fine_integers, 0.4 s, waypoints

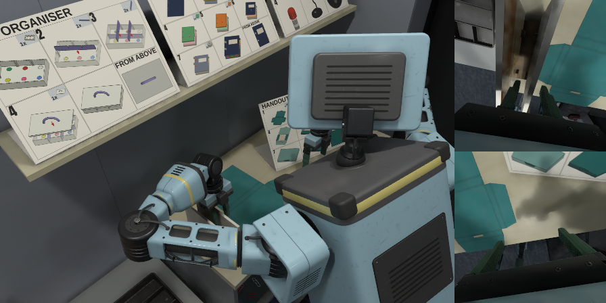R 428 -207 145, -1 6 -100, 24 -97 -6, 110. L 386 237 140, -18 -4 -98, 24 -97 0, 40. Base. Camera -329 574 1063, 68 -36 -63, -51 -86 -6
42800,-20692,14527,-30599,-3783,117,11000,38587,23672,14038,30889,3709,-2844,4030,0,0,0

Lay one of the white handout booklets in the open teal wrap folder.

42809,-20686,14515,-30518,-3795,27,11000,38579,23658,14031,30810,3778,-2971,151,-30,11,1
